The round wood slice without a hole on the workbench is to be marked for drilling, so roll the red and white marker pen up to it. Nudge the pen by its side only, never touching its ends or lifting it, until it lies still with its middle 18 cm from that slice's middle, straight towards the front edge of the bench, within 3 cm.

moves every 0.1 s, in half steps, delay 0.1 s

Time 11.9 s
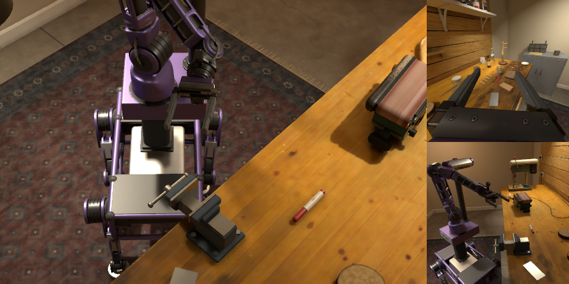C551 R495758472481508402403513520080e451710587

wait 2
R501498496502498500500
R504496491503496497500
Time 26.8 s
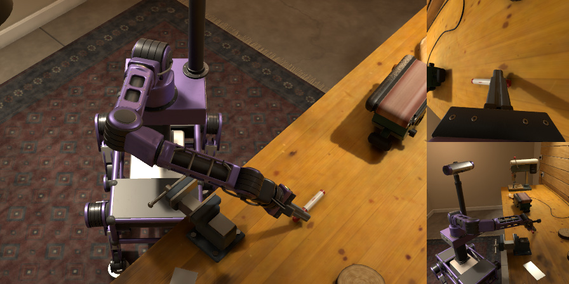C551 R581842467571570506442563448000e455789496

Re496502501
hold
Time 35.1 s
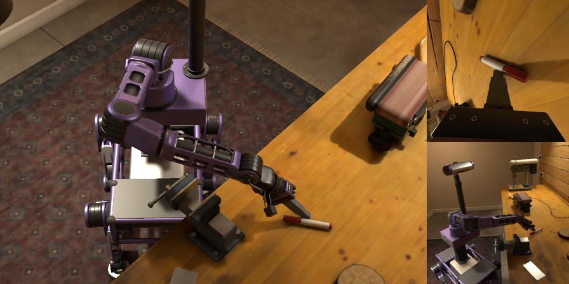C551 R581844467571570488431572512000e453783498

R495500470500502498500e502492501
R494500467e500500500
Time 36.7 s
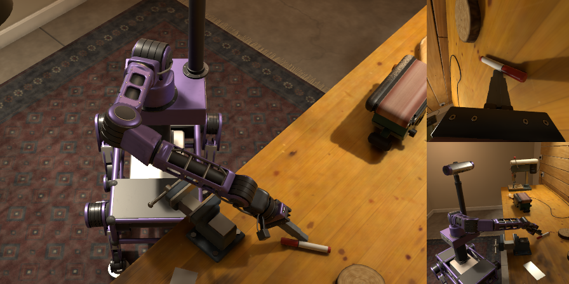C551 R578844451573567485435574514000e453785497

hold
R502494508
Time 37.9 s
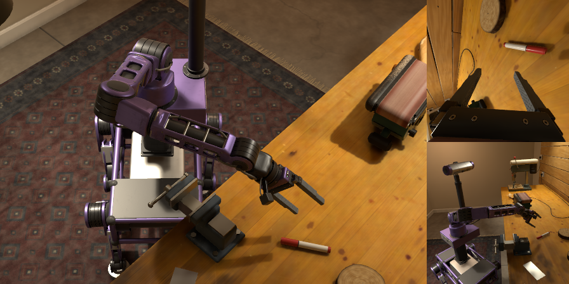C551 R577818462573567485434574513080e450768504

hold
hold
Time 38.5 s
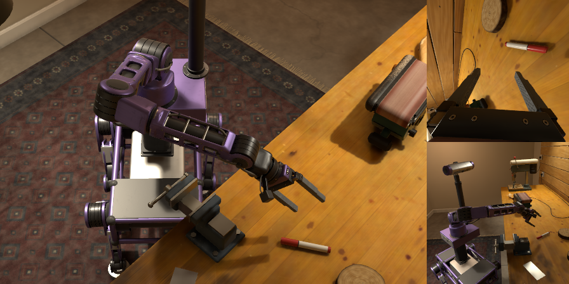C551 R578818462573567485435574513080e450768504

hold
hold
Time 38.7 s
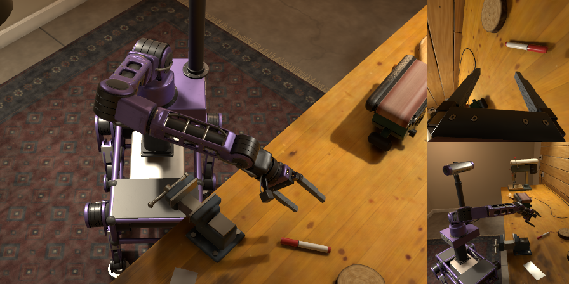C551 R578818462573567485435574513080e450768504

done
